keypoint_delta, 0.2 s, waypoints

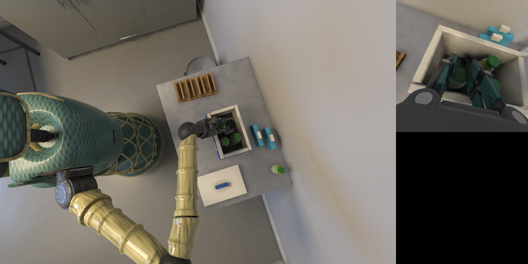R 108 1021 117, 67 71 21, 30 0 -95, 31. Base. Camera 1154, -1 100 8, 100 1 0

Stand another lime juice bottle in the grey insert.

R499507500504499489497499510 B500500500
